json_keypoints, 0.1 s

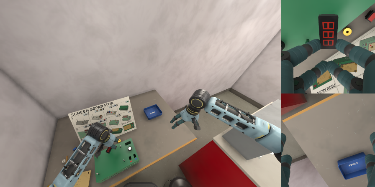R 418 -258 267, 0 0 -100, 0 100 0, 112, tips 19 -66 131, 19 66 131, -19 66 131, -19 -66 131. L 357 183 143, 12 -4 -99, 34 94 0, 16, tips 19 16 130, 19 -16 130, -19 -6 131, -19 4 131. Base. Head 0 43. Camera 136 -1 785, 73 0 -68, 0 -100 0
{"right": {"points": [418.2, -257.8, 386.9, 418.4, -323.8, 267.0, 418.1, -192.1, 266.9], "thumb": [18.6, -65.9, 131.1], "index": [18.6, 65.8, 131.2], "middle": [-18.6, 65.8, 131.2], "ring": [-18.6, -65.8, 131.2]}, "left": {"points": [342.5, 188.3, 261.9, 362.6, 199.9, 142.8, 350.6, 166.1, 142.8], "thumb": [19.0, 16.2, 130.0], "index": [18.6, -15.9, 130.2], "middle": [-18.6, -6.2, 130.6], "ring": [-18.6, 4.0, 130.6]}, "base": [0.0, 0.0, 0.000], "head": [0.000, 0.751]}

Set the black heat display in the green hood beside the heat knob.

{"right": {"points": [418.2, -258.0, 386.8, 418.4, -323.9, 266.9, 418.1, -192.2, 266.8], "thumb": [18.6, -65.8, 131.2], "index": [18.6, 65.7, 131.2], "middle": [-18.6, 65.7, 131.2], "ring": [-18.6, -65.7, 131.2]}, "left": {"points": [353.1, 154.6, 267.5, 370.5, 149.5, 148.4, 354.3, 136.3, 148.4], "thumb": [19.0, 1.6, 124.1], "index": [18.6, 9.0, 118.2], "middle": [-18.6, 16.8, 116.7], "ring": [-18.6, -19.9, 116.0]}}
